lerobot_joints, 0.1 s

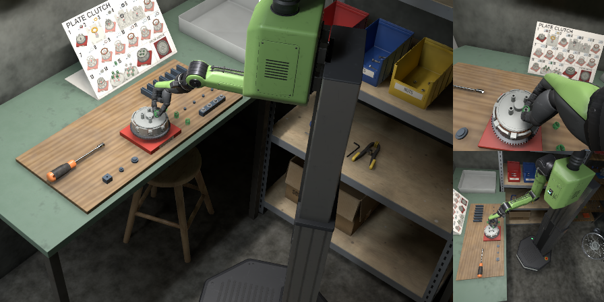R joints -11 13 107 -54 54, 456 -232 967, 24 30 -92, 78 -63 0, 4, tips 16 32 124, 16 58 125, 7 44 64, -10 41 57. Torso joints 931. Base. Camera -66 1304 2317, 13 -71 -69, -98 -21 4
{"j1.pos": -11.3, "j2.pos": 13.3, "j3.pos": 106.9, "j4.pos": -54.4, "j5.pos": 54.2, "grip.pos": 4, "thumb_x.pos": 15.6, "thumb_y.pos": 32.2, "thumb_z.pos": 124.2, "index_x.pos": 15.8, "index_y.pos": 58.3, "index_z.pos": 125.3, "middle_x.pos": 6.7, "middle_y.pos": 44.1, "middle_z.pos": 64.4, "ring_x.pos": -9.8, "ring_y.pos": 41.3, "ring_z.pos": 56.8, "t1.pos": 930.6, "forward.pos": 0.0, "left.pos": 0.0, "turn_left.pos": 0.0}

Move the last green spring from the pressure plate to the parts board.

{"j1.pos": -11.0, "j2.pos": 13.6, "j3.pos": 108.3, "j4.pos": -56.5, "j5.pos": 54.2, "grip.pos": 0, "thumb_x.pos": 16.5, "thumb_y.pos": 41.3, "thumb_z.pos": 121.6, "index_x.pos": 16.8, "index_y.pos": 49.6, "index_z.pos": 122.4, "middle_x.pos": 6.7, "middle_y.pos": 45.1, "middle_z.pos": 62.7, "ring_x.pos": -9.8, "ring_y.pos": 41.4, "ring_z.pos": 56.6, "t1.pos": 930.6, "forward.pos": 0.0, "left.pos": 0.0, "turn_left.pos": 0.0}
